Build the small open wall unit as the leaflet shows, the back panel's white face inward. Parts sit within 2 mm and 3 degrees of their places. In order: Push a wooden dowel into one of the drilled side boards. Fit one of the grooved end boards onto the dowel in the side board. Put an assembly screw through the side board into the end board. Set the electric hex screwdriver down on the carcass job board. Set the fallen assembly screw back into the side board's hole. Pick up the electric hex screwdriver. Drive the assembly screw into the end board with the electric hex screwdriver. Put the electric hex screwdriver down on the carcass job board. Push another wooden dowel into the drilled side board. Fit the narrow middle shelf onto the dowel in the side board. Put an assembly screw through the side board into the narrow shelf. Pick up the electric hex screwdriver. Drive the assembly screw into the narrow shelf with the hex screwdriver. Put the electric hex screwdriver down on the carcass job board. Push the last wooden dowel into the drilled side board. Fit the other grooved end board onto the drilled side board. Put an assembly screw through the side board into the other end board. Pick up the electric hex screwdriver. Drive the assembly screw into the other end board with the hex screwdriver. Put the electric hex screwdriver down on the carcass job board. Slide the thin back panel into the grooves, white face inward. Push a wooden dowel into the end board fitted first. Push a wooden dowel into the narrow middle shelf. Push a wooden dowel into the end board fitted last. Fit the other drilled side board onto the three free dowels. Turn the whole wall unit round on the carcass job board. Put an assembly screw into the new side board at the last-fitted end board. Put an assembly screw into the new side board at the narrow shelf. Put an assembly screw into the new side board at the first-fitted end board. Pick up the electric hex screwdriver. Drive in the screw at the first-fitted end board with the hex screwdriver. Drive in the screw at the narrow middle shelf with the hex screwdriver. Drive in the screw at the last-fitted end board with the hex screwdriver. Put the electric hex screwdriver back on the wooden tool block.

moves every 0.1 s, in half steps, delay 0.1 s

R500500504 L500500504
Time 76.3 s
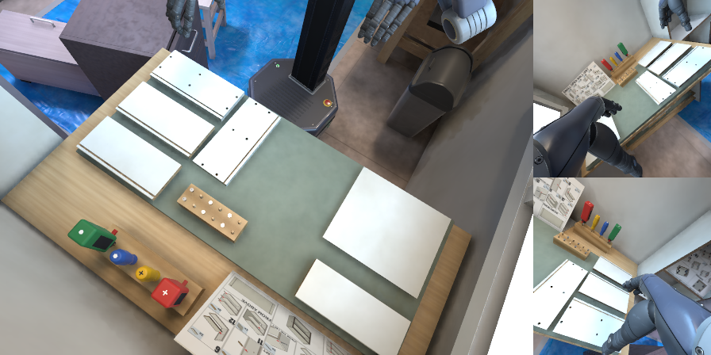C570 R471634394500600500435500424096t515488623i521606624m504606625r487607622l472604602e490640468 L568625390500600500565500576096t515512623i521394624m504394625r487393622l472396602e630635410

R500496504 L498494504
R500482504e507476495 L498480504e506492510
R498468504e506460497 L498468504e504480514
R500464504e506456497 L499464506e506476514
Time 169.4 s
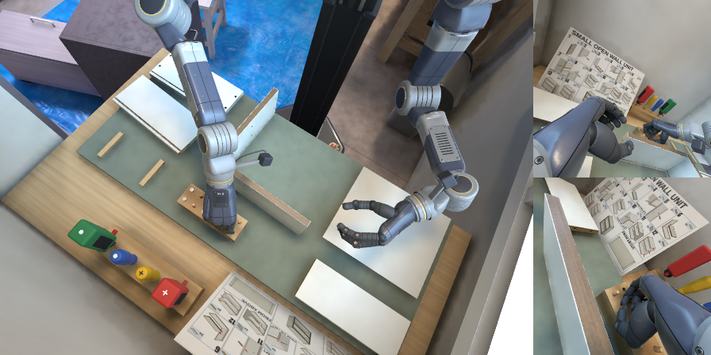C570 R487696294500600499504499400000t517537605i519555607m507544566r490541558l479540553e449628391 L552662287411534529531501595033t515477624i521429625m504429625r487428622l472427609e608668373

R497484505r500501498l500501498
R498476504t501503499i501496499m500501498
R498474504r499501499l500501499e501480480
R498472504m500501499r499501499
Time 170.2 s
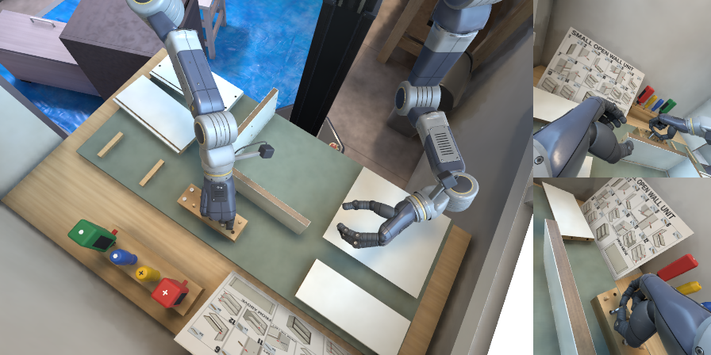C570 R486684294501600500503500400000t517537606i520555607m507545563r490543556l478542551e446622391 L552662287411534529531501595033t515477624i521429625m504429625r487428622l472427609e608668373

R470470527504512488500t501502499i500498499m500500501r499499501l501499501
R457470538506518480500m500499503r500499503l501499502e481490528
R445472548509522475500r500499503l501499503e478492538
R441472552510522473500i500498499m500500503r500499503e479496543
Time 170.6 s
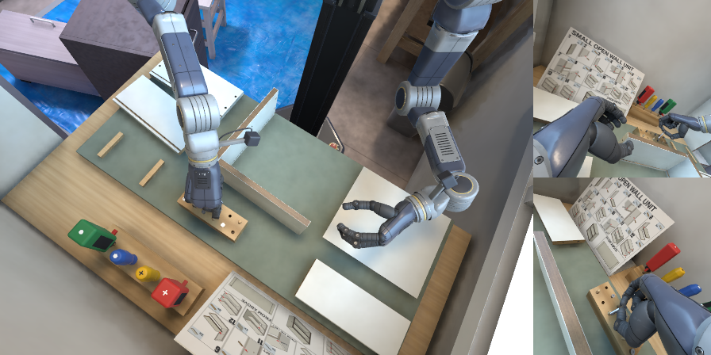C570 R478678302515599503490505401000t518537606i519555607m507544565r490542558l479541553e440621401 L552662287411534529532501595033t515477624i521429625m504429625r487428622l472427609e608668373

R441472552508524472500e481498544 L495500506499500497500
R441472552508524472500i500497499e486500544 L485500510497502494500
R441472552510524473500e489500542 L471500516493502487500
R441474552510524473500i500498499e491498538 L453500525489504478500
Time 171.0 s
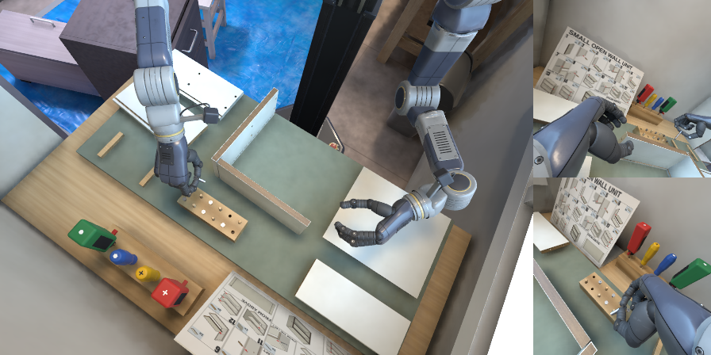C570 R466671313535593505474515405000t518537606i519555608m507544567r490541560l479541554e436621415 L549663288413539529532502595033t515477624i521429625m504429625r487428622l472427609e608668373

R443476553510524473500e492496537 L440502532485506472500
R446478551510524473500e495498531 L434502535483508468500
R457484543510522473500e499502524 L433500537484508467500
R473496533508522472500e501506514 L433500537484506467500
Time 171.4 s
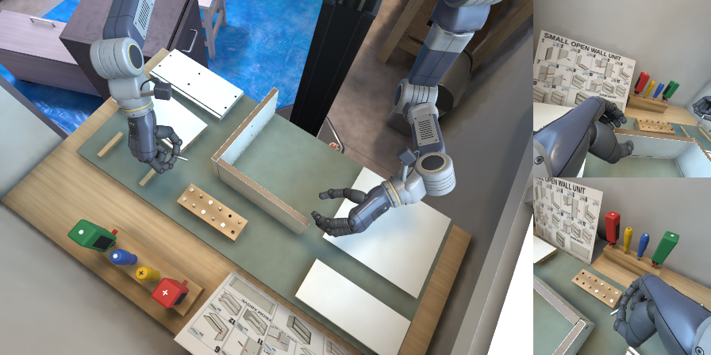C570 R456666322552585503462526411000t518537606i519555608m507544567r490541560l479541554e434622423 L537664294424559528538504593033t515477624i521429625m504429625r487428622l472427609e607668373

R486508527510524473500e503510511 L431502536484506467500
R496516520510524473500e506514505 L430502538484506467500
R502520517508524472500e507516504 L430502538481508467500
R504520518510524473500 L430502538481508467500
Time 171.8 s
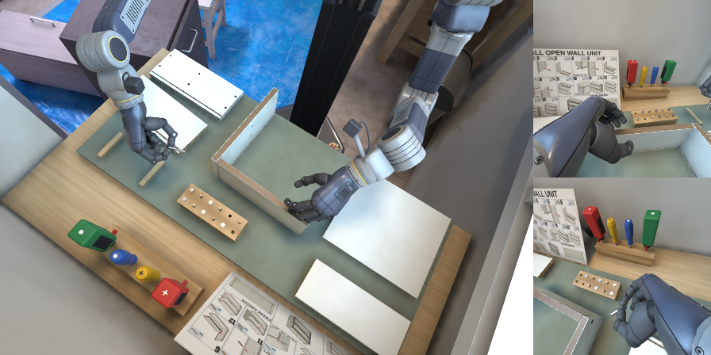C570 R455667327571570496453543423000t518537606i519555608m507544567r490541560l479541554e436626430 L521665302446581522544505589033t515477624i521429625m504429625r487428622l472427609e604666365

R504520518510524473500 L430504538484506467500
R504520518508524472500t500501500m500499501l500499501 L430506538484506467500
R507522517508524472500 L429506540484508467500
R506520519509524475500 L429504540484508467500
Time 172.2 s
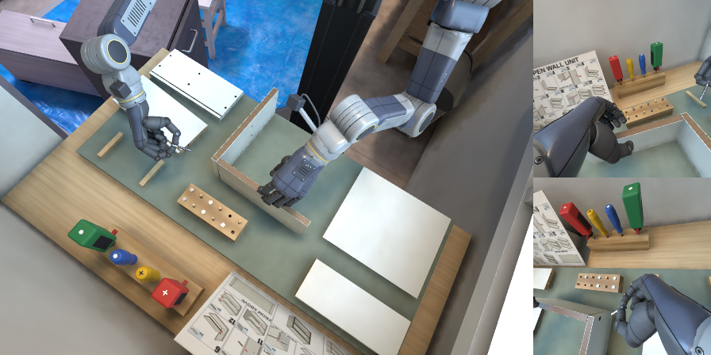C570 R456671330582555486450558436000t518536606i519555608m507544568r490541560l478540555e439632434 L506666310470595513550503586033t515477624i521429625m504429625r487428622l472427609e595660353

R506520519509524475500 L430506538483506468500
R506520519508524472500 L434510535485506469500
R507520517508524472500 L442520533487506473500
R507520517510524473500e514516512 L457538525490504481500
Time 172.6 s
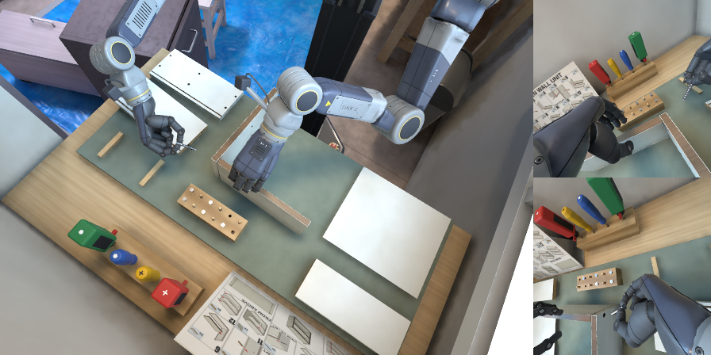C570 R458674333588541475452570448000t518536606i519555608m507543568r490541560l478540555e442636438 L494668316492600504554501584033t515477624i521429625m504429625r487428622l472427609e583653346

R507520517510522473500e513516514 L474554516493504487500
R509520518508522472500e518520514 L486564509497502494500e512510507
R511522517510524473500 L495568504
R513524509509524475500 L499568502
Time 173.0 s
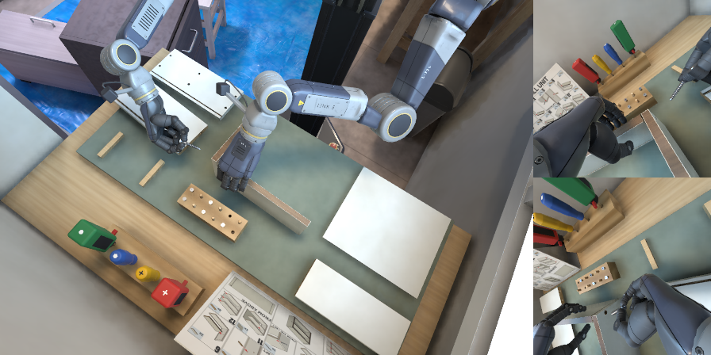C570 R460677336589525461460583461000t518536606i519555608m507543568r490541560l478540555e446641443 L490680318501600500556500583033t515477624i521429625m504429625r487428622l472427609e577651346

R519526503507524474500 L500564504
R525526495507522474500 L498554504
R525524491507518479500 L498542504
R518520491506514485500 L498532504
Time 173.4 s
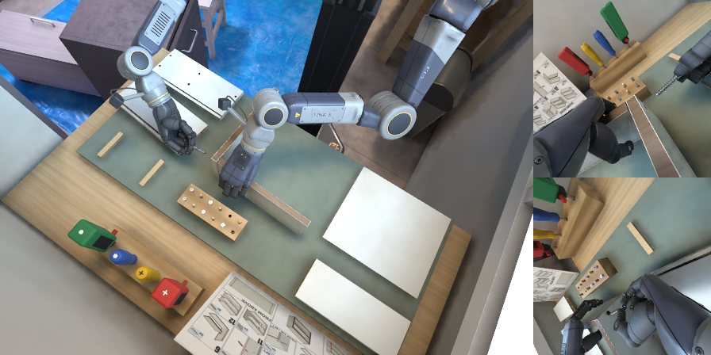C570 R466682334583510445472592474000t518536606i519555608m507543568r490541560l478540555e454648446 L490694318500600500556500583033t515477624i521429625m504429625r487428622l472427609e580655350

R510514494503508490500 L499520502
R504508500502504496500 L499514502
L500514504
hold
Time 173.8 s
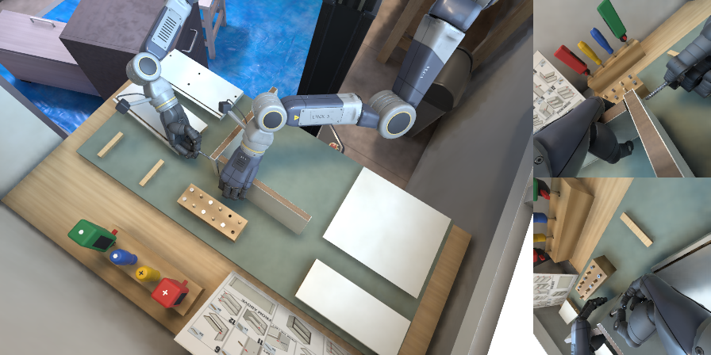C570 R467684333581507442475594477000t518536606i519555608m507543568r490541560l478540555e455649446 L490696318500600500556500583033t515477624i521429625m504429625r487429622l472427609e580656351

hold
hold
hold
Lt500496500i500503500m500504500r500504500l501504500
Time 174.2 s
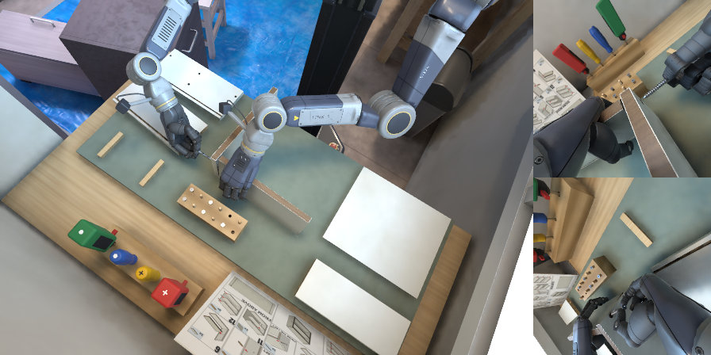C570 R467684333581507442475594477000t518536606i519555608m507543568r490541560l478540555e455649446 L490696318500600500556500583033t515477624i521429625m504429625r487429622l472427609e580656351

Lt500499500i500504500m500505500r500505500l501505500
Lt500501500i500504500m500505500r500505500l500505500
Lt500502500i500504500m500505500r500505500l500505500
Li500504500m500505500r500505500l500505500
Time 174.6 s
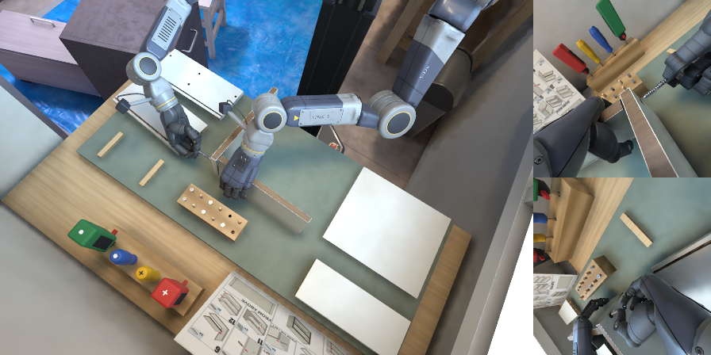C570 R467684333581507442475594477000t518536606i519555608m507543568r490541560l478540555e455649446 L490696318500600500556500583028t515477624i521434625m504435625r487435622l472433610e580656351

Li500504500m500505500r500505500l500506500
Li500504500m500505500r500505500l500506500
Li500504500m500505500r500505500l501506500
Li500504500m500500499r500501500l501506500
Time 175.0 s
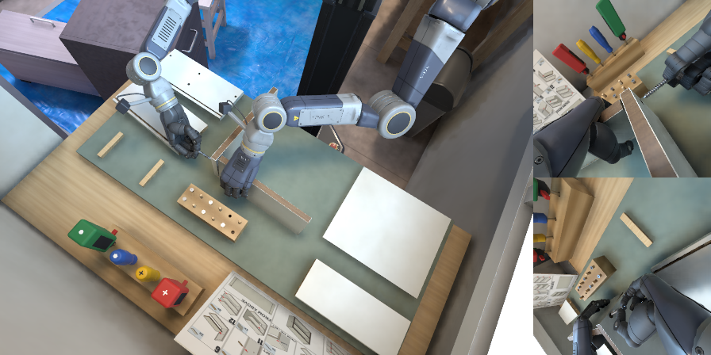C570 R467684333581507442475594477000t518536606i519555608m507543568r490541560l478540555e455649446 L489696318500600500556500583023t515477624i521439625m504440626r487440622l472440610e580656351

Li500504500m500499499r500499500
Li500505500l500500499
Lt501489498i500504498m500503499r500502499l501502499
Lt503470490i499513494m500509497r501504498
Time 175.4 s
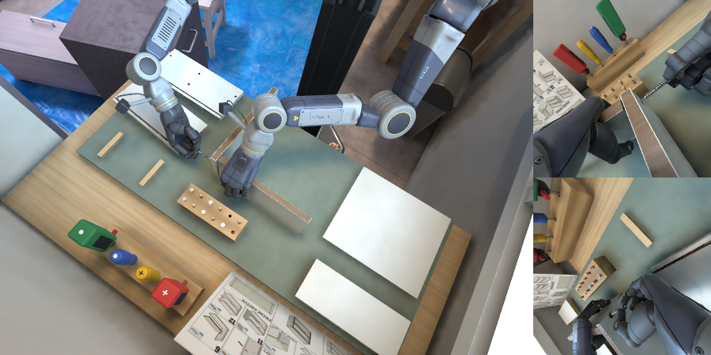C570 R467684333581507442475594477000t518536606i519555608m507543568r490541560l478540555e455649446 L489696318500600499556501583019t515475624i521441626m504440625r487440622l472442609e581656351

Lt505457481i499522489m501513495r501506498l501504499
Lt505461480i499524488m501513494r501506498l501505498
Lt505461479i500526487m501515493
Lt505460479i501526487r500506498
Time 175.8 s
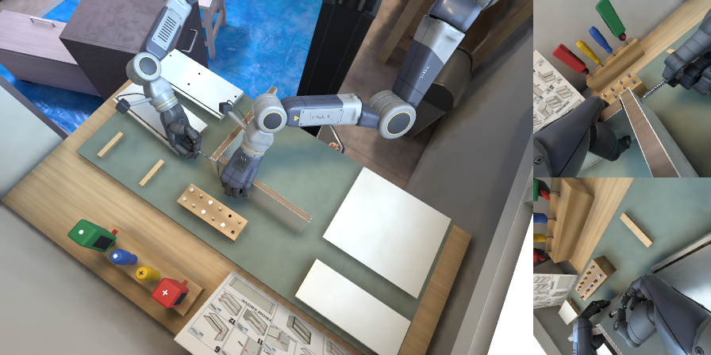C570 R467684333581507442475594477000t518536606i519555608m507543568r490541560l478540555e455649446 L490696318500600499557500582010t516467623i520443624m505442624r488442621l472443609e581656351

hold
hold
hold
hold
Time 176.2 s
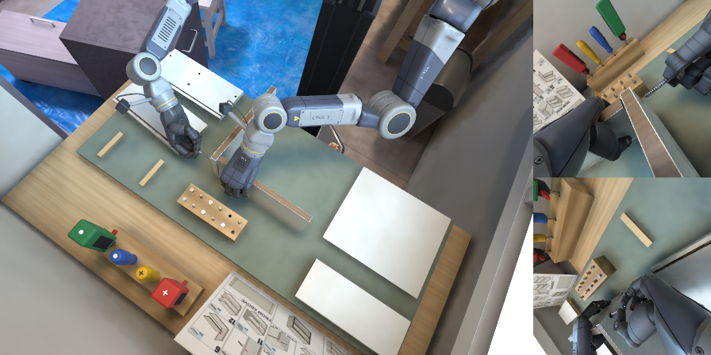C570 R467684333581507442475594477000t518536606i519555608m507543568r490541560l478540555e455649446 L490696318500600499556500583010t516468623i522444625m506443624r487443621l472444609e581656351

hold
hold
hold
hold
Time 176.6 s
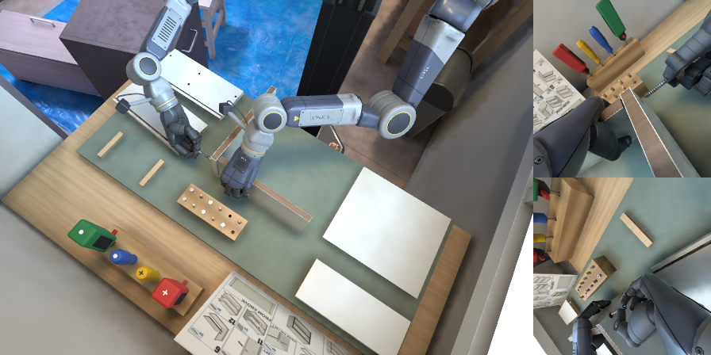C570 R467684333581507442475594477000t518536606i519555608m507543568r490541560l478540555e455649446 L490696318500600499556500583010t516468623i522444625m506443624r487443621l472444609e581656351

R501502503497504496500
R505504503496506495500
R511504501497504496500
R513504498499504497500
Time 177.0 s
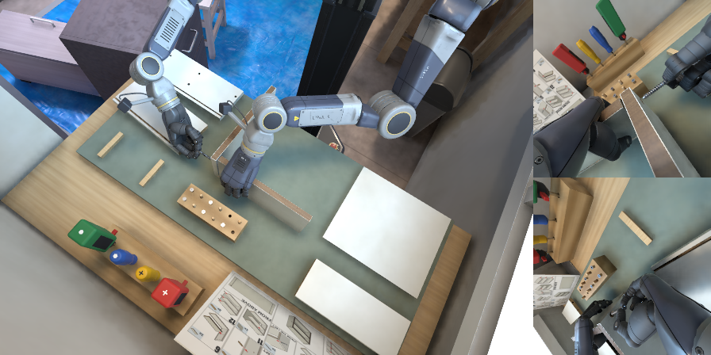C570 R469684333579504439476594476000t518536606i519555608m507543568r490541560l478540555e458651447 L490696318500600499556500583010t516468623i522444625m506443624r487443621l472444609e581656351

R512504495e497500494
R510502494
R510502494 Lm499514493r501506498l502503499
R510502494
